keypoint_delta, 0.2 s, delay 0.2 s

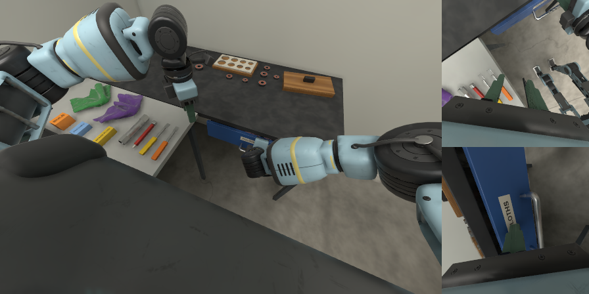R 170 541 352, 32 63 71, -24 78 -58, 0. L -99 328 340, 1 100 0, 42 0 -91, 46. Base. Head 23 57. Camera 1257, 0 84 54, 100 0 0

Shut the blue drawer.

R506502515498498502498498502 L500501502500500499500500499 B500500500
